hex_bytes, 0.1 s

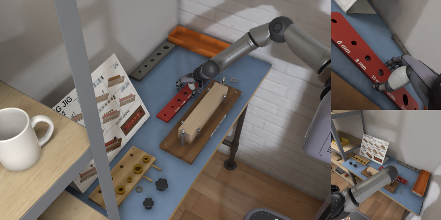R 93 1101 1101, 0 100 0, -82 0 57, 51, tips 13 6 105, 17 70 105, 3 71 105, -11 71 102. Base. Camera 1113, 0 74 67, 100 0 0

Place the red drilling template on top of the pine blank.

8008008008008008008B8800800800800800800800800800800800800800800800
